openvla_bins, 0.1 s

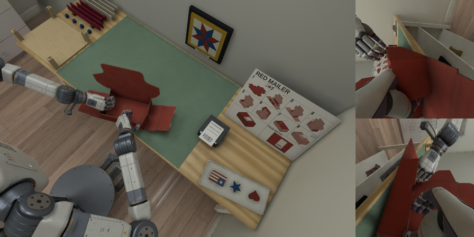R -216 15 1008, 40 -22 89, -79 -58 20, 42, tips 14 16 124, 21 73 125, 4 73 125, -14 79 122, -27 73 110. L -367 -90 1122, 41 -25 88, -80 -57 21, 0, tips 20 -50 119, 21 -62 125, 4 -56 124, -12 -56 122, -28 -57 110. Base. Camera 1837, 5 -39 -92

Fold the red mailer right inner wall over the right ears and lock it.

128 128 128 128 128 128 77 128 128 128 128 128 128 128 128 128 128 128 128 128 128 128 128 128 128 128 128 128 0 128 128 128 128 128 128 128 128 128 128 128 128 128 128 128 128 128 128
